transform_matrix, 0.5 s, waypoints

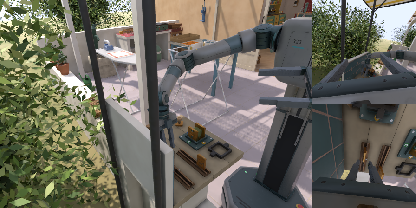R 692 -297 919, 0 26 -97, -100 2 0, 34. L 566 20 1322, 50 -86 -12, -81 -51 30, 128. Camera 1176 265 1583, -52 -70 -49, -79 61 -4
right matrix: -0.021 -1.000 0.004 0.692 -0.966 0.021 0.257 -0.297 -0.257 0.002 -0.966 0.919; gripper: 0.034
left matrix: 0.322 -0.806 0.496 0.566 0.053 -0.508 -0.860 0.020 0.945 0.304 -0.121 1.322; gripper: 0.128

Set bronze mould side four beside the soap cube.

right matrix: -0.021 -1.000 0.003 0.692 -0.966 0.021 0.257 -0.297 -0.257 0.002 -0.967 0.869
left matrix: 0.322 -0.807 0.496 0.566 0.054 -0.508 -0.860 0.020 0.945 0.303 -0.120 1.322
